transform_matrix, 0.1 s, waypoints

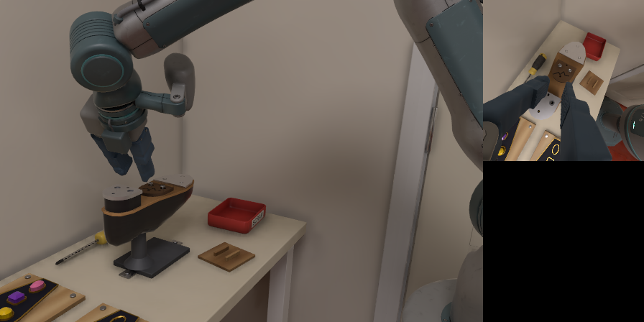R 588 154 196, 25 -53 -81, -94 -33 -8, 26. Camera 50 686 438, 52 -80 -28, -83 -55 4
matrix: 0.228 -0.940 0.253 0.588 -0.777 -0.333 -0.535 0.154 0.587 -0.075 -0.806 0.196; gripper: 0.026

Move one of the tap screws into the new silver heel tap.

matrix: 0.218 -0.655 0.723 0.599 -0.433 -0.729 -0.530 0.101 0.875 -0.197 -0.443 0.196
